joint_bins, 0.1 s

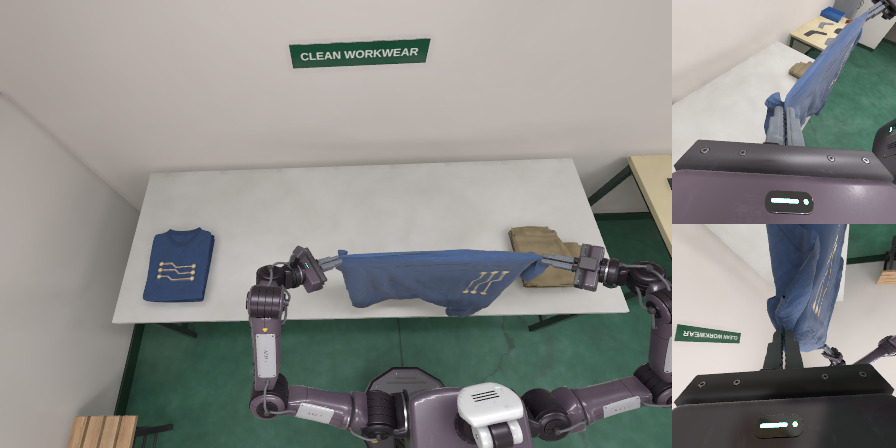R joints 128 75 -74 97 -78 46 66, 453 -253 613, 43 77 -48, -90 36 -23, 3. L joints 156 73 -109 82 -85 56 -112, 458 330 617, 41 -78 -48, -86 -51 8, 2. Torso joints 757. Base. Camera 119 293 1554, 44 4 -90, 0 -100 -4

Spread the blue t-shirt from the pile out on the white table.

128 128 128 128 128 128 129 12 128 128 128 128 127 128 128 9 128 128 128 128
